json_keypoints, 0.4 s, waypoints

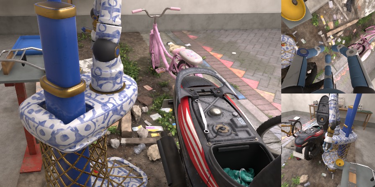R 334 342 144, 31 32 -90, 95 -15 27, 24, tips 0 -20 147, 17 9 147, -17 10 147. Base. Camera -697 -799 705, 68 55 -49, 64 -77 3
{"arm": {"points": [296.8, 303.2, 251.9, 312.9, 345.3, 138.5, 354.4, 338.6, 150.4], "thumb": [0.0, -19.8, 146.6], "index": [17.3, 9.4, 147.0], "middle": [-17.4, 9.7, 146.7]}, "base": [0.0, 0.0, 0.000]}

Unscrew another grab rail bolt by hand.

{"arm": {"points": [357.6, 228.8, 255.0, 391.5, 275.2, 147.4, 424.6, 247.0, 154.8], "thumb": [0.0, -20.5, 146.6], "index": [17.6, 9.5, 147.1], "middle": [-17.5, 10.1, 147.1]}}
